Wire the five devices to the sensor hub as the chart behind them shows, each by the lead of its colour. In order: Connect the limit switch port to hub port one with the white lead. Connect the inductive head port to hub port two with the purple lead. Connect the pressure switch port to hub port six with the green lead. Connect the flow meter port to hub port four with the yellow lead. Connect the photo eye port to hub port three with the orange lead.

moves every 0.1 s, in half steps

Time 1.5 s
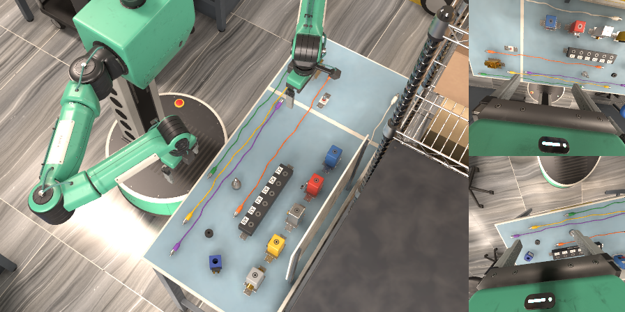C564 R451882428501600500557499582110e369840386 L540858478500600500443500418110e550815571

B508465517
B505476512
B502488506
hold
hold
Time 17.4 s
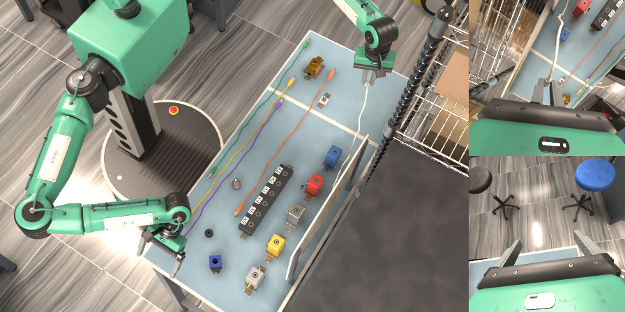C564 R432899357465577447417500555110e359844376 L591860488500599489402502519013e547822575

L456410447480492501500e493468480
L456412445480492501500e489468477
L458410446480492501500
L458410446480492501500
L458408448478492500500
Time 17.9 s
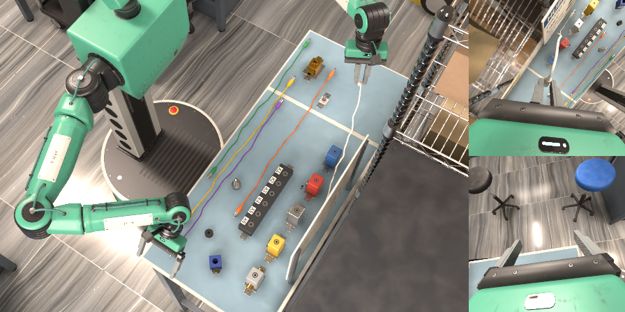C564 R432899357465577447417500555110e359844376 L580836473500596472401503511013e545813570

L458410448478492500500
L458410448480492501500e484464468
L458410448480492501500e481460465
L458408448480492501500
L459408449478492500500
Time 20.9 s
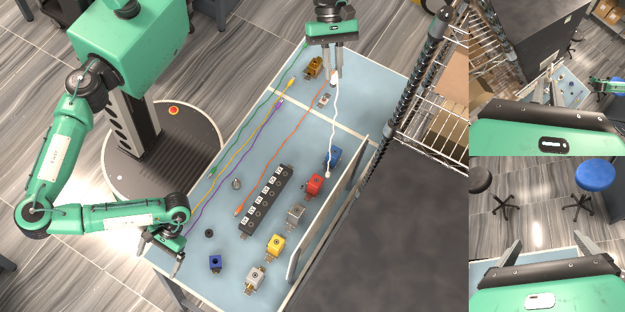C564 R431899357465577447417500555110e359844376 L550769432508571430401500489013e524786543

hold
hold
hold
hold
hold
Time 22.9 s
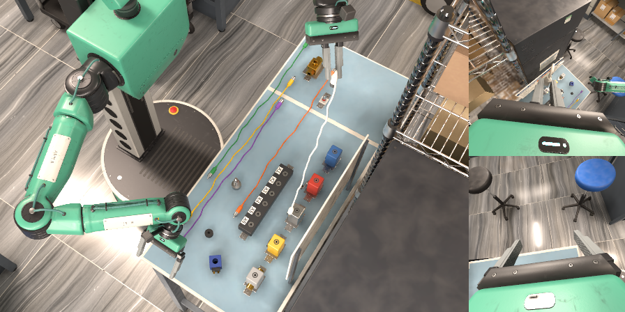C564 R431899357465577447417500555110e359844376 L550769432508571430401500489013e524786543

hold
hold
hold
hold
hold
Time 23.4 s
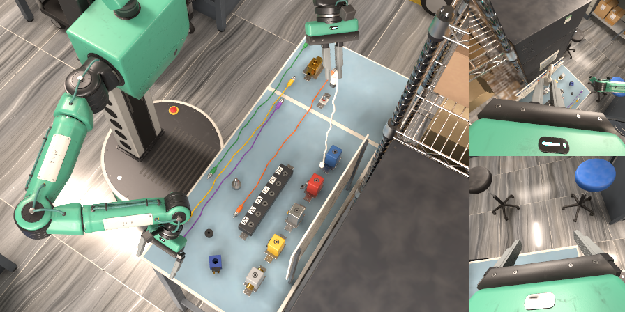C564 R431899357465577447417500555110e359844376 L550769432508571430401500489013e524786543

hold
hold
hold
hold
hold
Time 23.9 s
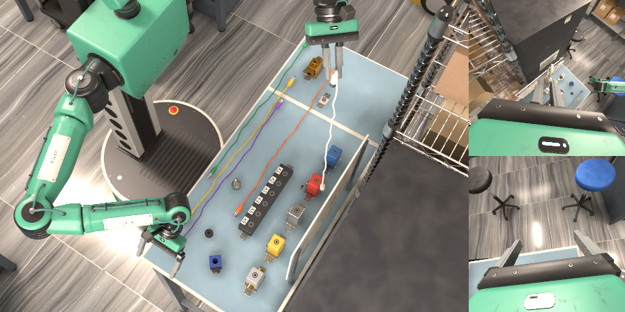C564 R431899357465577447417500555110e359844376 L550769432508571430401500489013e524786543

hold
hold
hold
hold
hold
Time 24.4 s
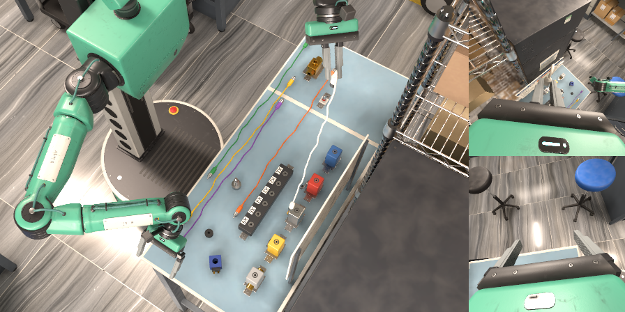C564 R431899357465577447417500555110e359844376 L550769432508571430401500489013e524786543

hold
hold
hold
hold
hold
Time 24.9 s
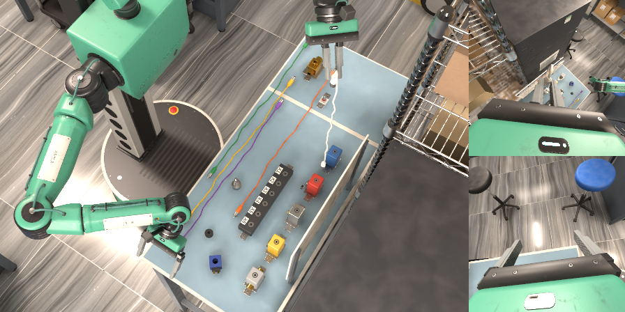C564 R431899357465577447417500555110e359844376 L550769432508571430401500489013e524786543

hold
hold
hold
hold
hold
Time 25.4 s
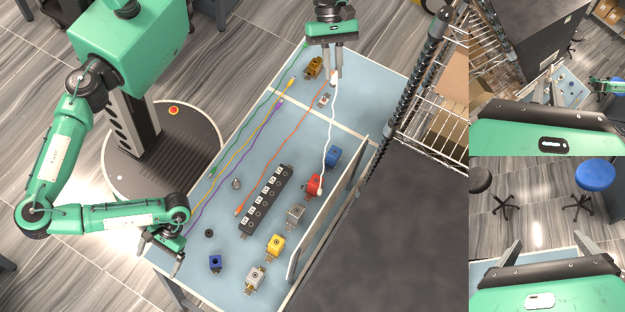C564 R431899357465577447417500555110e359844376 L550769432508571430401500489013e524786543

hold
hold
hold
hold
hold
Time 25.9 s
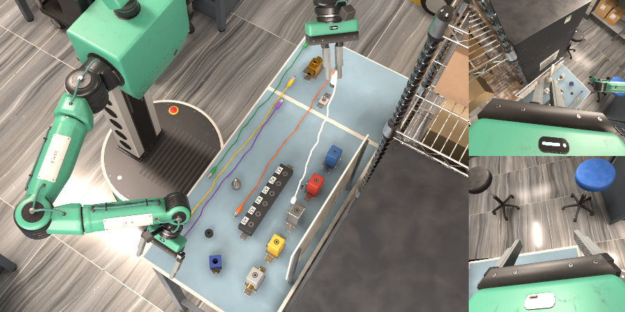C564 R431899357465577447417500555110e359844376 L550769432508571430401500489013e524786543

hold
hold
hold
hold
hold
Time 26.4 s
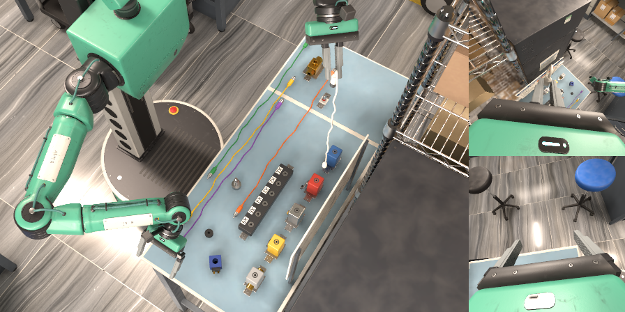C564 R431899357465577447417500555110e359844376 L550769432508571430401500489013e524786543

hold
hold
hold
hold
hold
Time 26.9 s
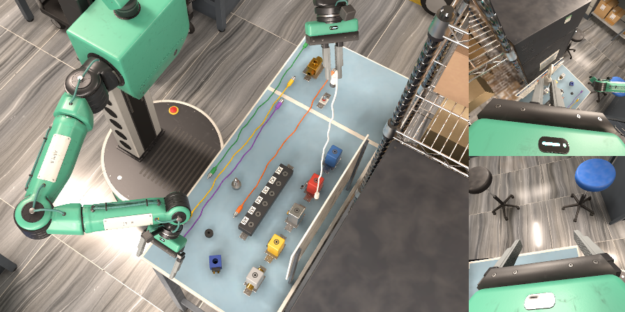C564 R431899357465577447417500555110e359844376 L550769432508571430401500489013e524786543

hold
hold
hold
hold
hold
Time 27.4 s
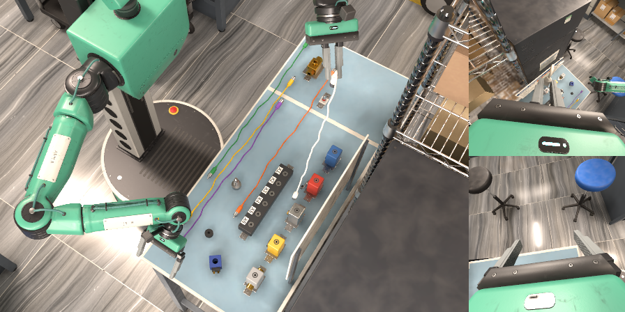C564 R431899357465577447417500555110e359844376 L550769432508571430401500489013e524786543

hold
hold
hold
hold
hold
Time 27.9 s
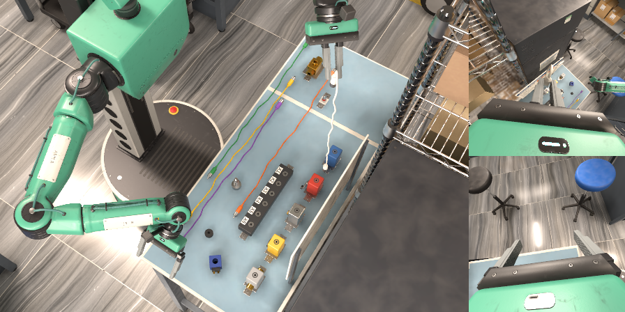C564 R431899357465577447417500555110e359844376 L550769432508571430401500489013e524786543

hold
hold
hold
hold
hold
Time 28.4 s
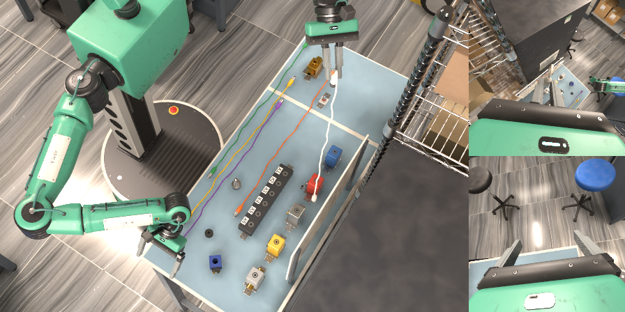C564 R431899357465577447417500555110e359844376 L550769432508571430401500489013e524786543

hold
hold
hold
hold
hold
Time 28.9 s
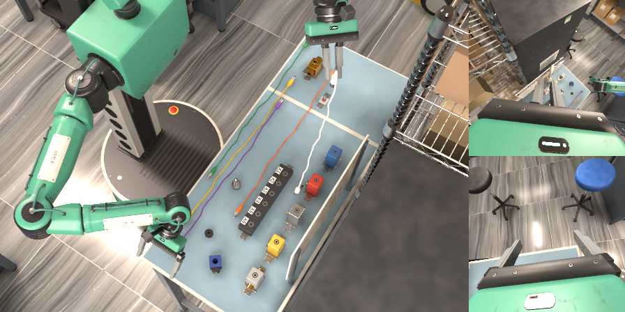C564 R431899357465577447417500555110e359844376 L550769432508571430401500489013e524786543

hold
hold
hold
hold
hold
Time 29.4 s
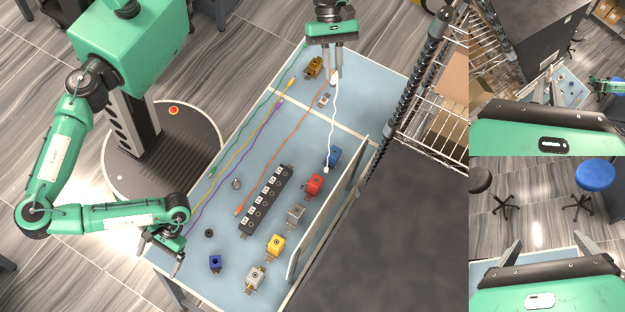C564 R431899357465577447417500555110e359844376 L550769432508571430401500489013e524786543

hold
hold
hold
hold
hold
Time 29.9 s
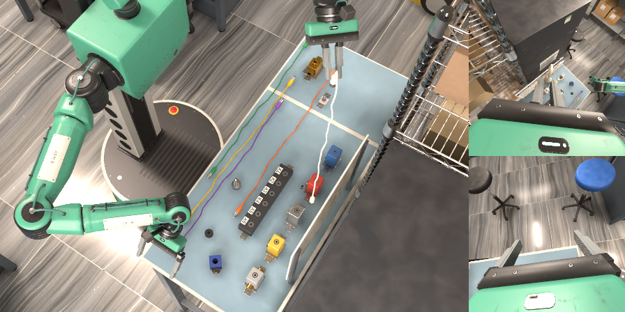C564 R431899357465577447417500555110e359844376 L550769432508571430401500489013e524786543

hold
hold
hold
hold
hold
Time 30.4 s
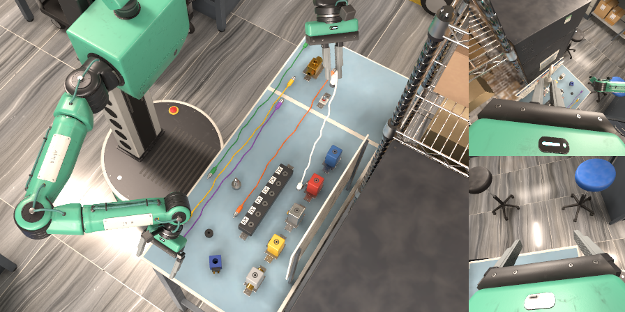C564 R431899357465577447417500555110e359844376 L550769432508571430401500489013e524786543

hold
hold
hold
hold
hold
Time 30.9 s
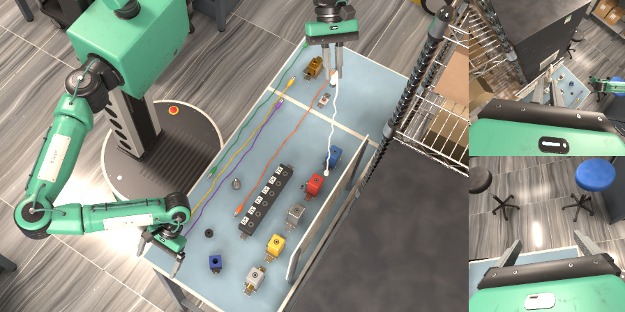C564 R431899357465577447417500555110e359844376 L550769432508571430401500489013e524786543

hold
hold
hold
hold
hold
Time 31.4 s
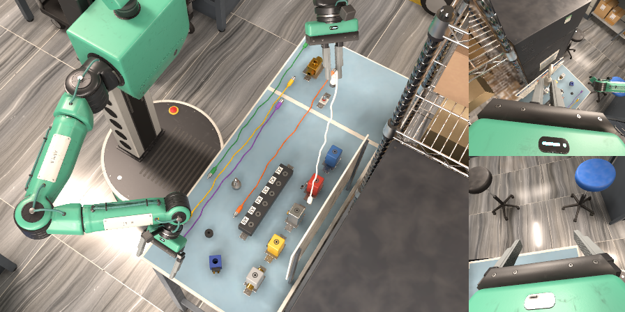C564 R431899357465577447417500555110e359844376 L550769432508571430401500489013e524786543

hold
hold
hold
hold
hold
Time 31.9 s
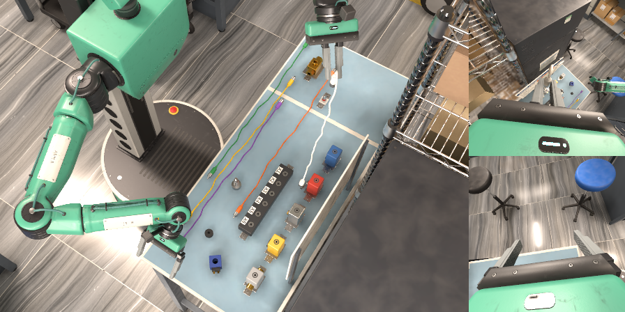C564 R431899357465577447417500555110e359844376 L550769432508571430401500489013e524786543

hold
hold
hold
hold
hold
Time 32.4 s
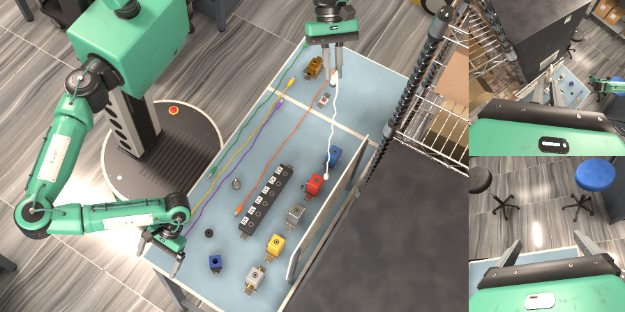C564 R431899357465577447417500555110e359844376 L550769432508571430401500489013e524786543

hold
hold
hold
hold
hold
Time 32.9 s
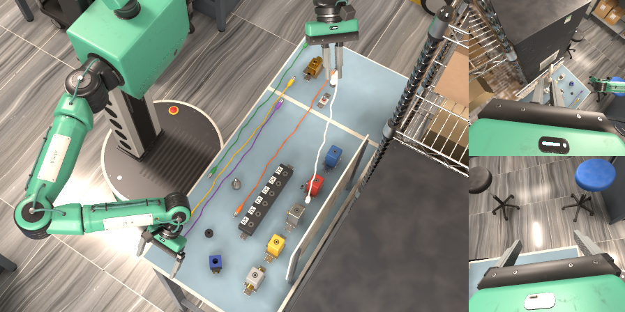C564 R431899357465577447417500555110e359844376 L550769432508571430401500489013e524786543

hold
hold
hold
hold
hold
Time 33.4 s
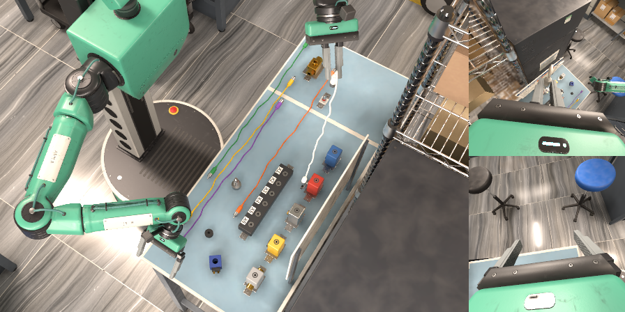C564 R431899357465577447417500555110e359844376 L550769432508571430401500489013e524786543

hold
hold
hold
hold
hold
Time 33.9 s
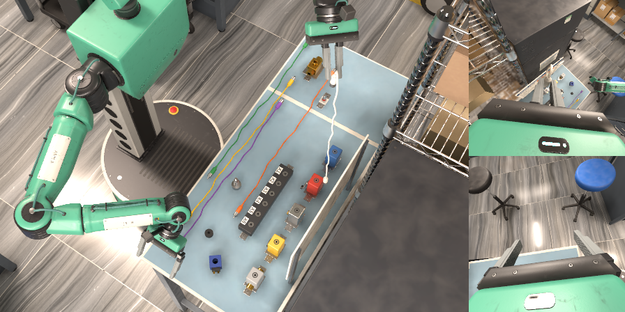C564 R431899357465577447417500555110e359844376 L550769432508571430401500489013e524786543

hold
hold
hold
hold
hold
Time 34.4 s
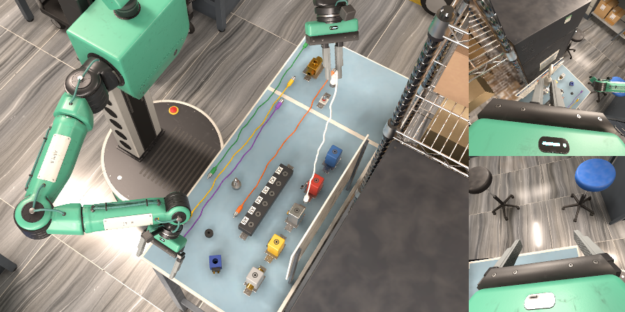C564 R431899357465577447417500555110e359844376 L550769432508571430401500489013e524786543

hold
hold
hold
hold
hold
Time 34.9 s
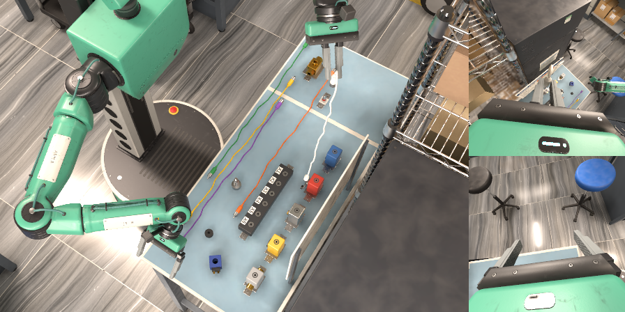C564 R431899357465577447417500555110e359844376 L550769432508571430401500489013e524786543

hold
hold
hold
hold
hold
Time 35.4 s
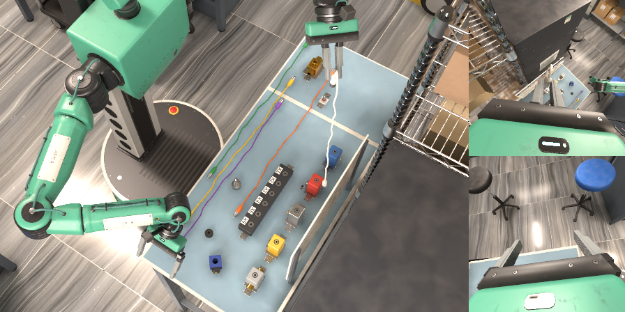C564 R431899357465577447417500555110e359844376 L550769432508571430401500489013e524786543

hold
hold
hold
hold
hold
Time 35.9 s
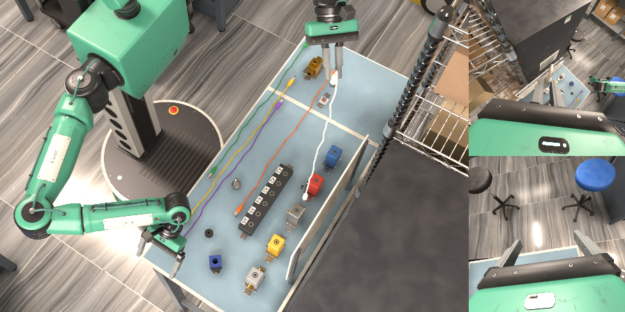C564 R431899357465577447417500555110e359844376 L550769432508571430401500489013e524786543

hold
hold
hold
hold
hold
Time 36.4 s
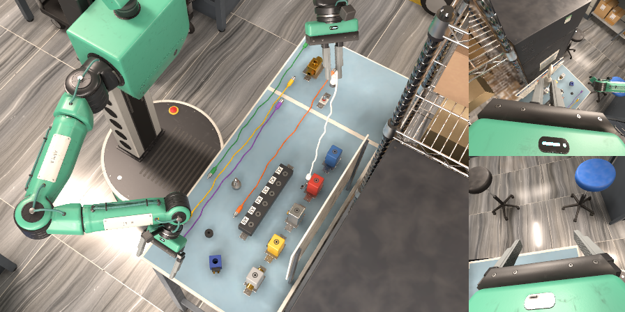C564 R431899357465577447417500555110e359844376 L550769432508571430401500489013e524786543

hold
hold
hold
hold
hold
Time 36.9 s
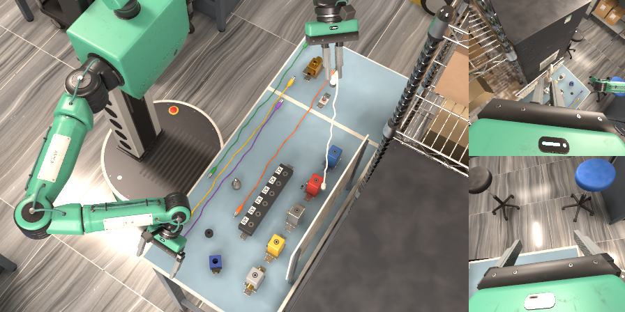C564 R431899357465577447417500555110e359844376 L550769432508571430401500489013e524786543

hold
hold
hold
hold
hold
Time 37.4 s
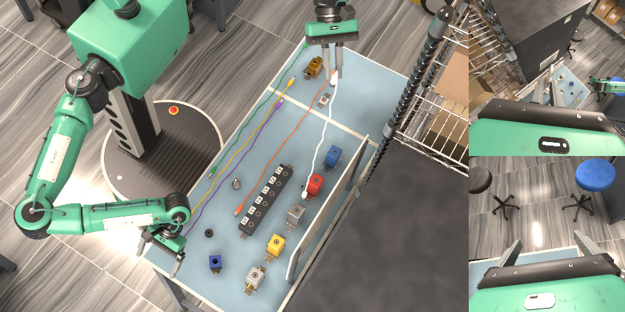C564 R431899357465577447417500555110e359844376 L550769432508571430401500489013e524786543

hold
hold
hold
hold
hold
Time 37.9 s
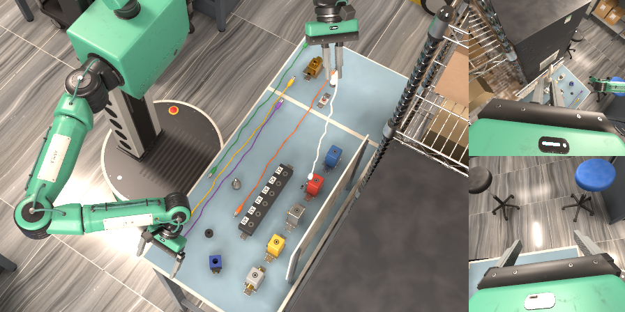C564 R431899357465577447417500555110e359844376 L550769432508571430401500489013e524786543

hold
hold
hold
hold
hold
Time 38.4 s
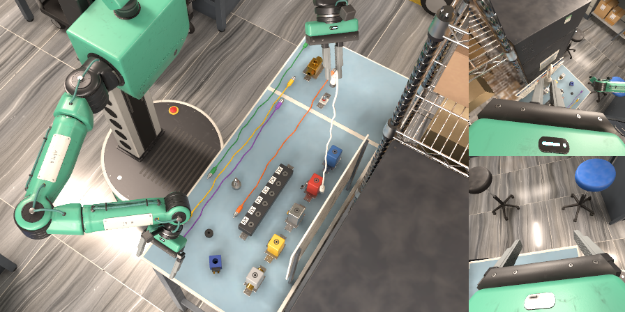C564 R431899357465577447417500555110e359844376 L550769432508571430401500489013e524786543

hold
hold
hold
hold
hold
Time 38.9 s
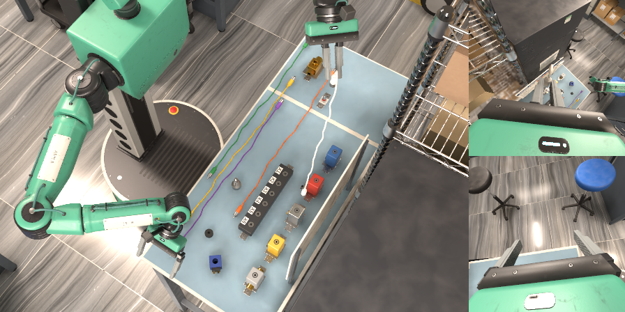C564 R431899357465577447417500555110e359844376 L550769432508571430401500489013e524786543

hold
hold
hold
hold
hold
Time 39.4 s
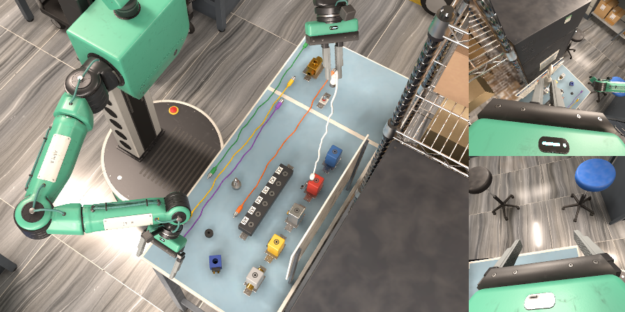C564 R431899357465577447417500555110e359844376 L550769432508571430401500489013e524786543

hold
hold
hold
hold
hold
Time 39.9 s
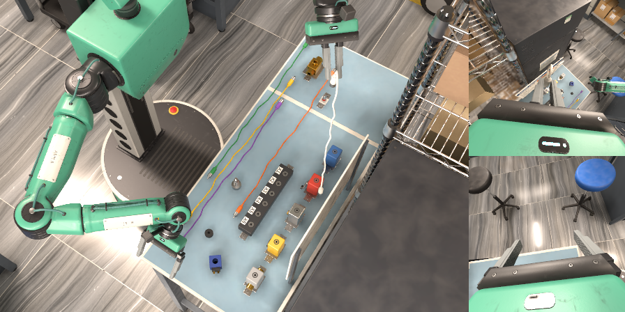C564 R431899357465577447417500555110e359844376 L550769432508571430401500489013e524786543

hold
hold
hold
hold
hold
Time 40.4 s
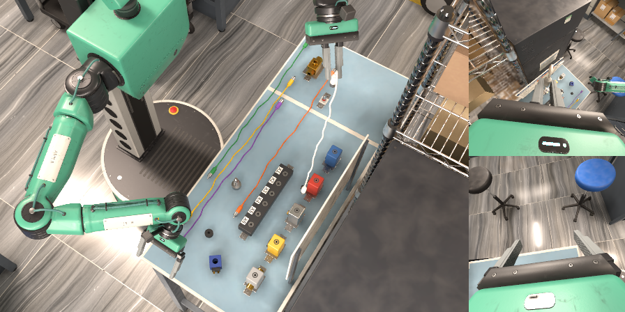C564 R431899357465577447417500555110e359844376 L550769432508571430401500489013e524786543

hold
hold
hold
hold
hold
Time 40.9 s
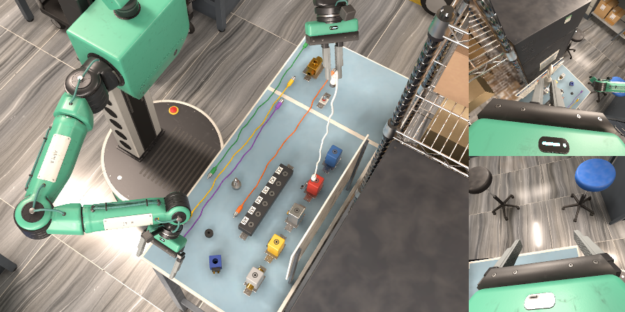C564 R431899357465577447417500555110e359844376 L550769432508571430401500489013e524786543

hold
hold
hold
hold
hold
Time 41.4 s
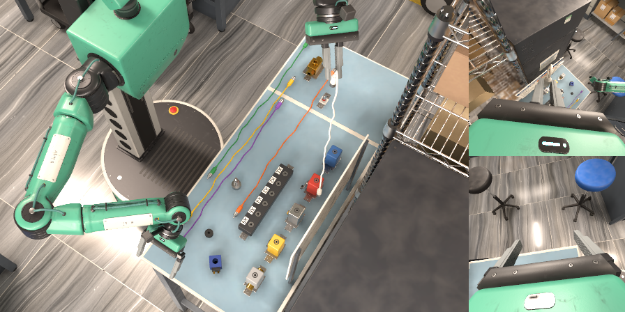C564 R431899357465577447417500555110e359844376 L550769432508571430401500489013e524786543

hold
hold
hold
hold
hold
